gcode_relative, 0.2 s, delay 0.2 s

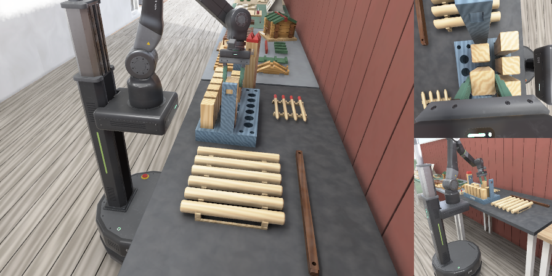R 428 -44 1009, -1 -26 -97, -100 2 0, 50. Base. Camera 487 -1086 1454, -12 82 -56, 99 15 1

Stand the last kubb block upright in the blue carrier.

G91 G1 X0.8 Y0.0 Z-6.9 A0.5 B-0.4 C0.0 S39.6
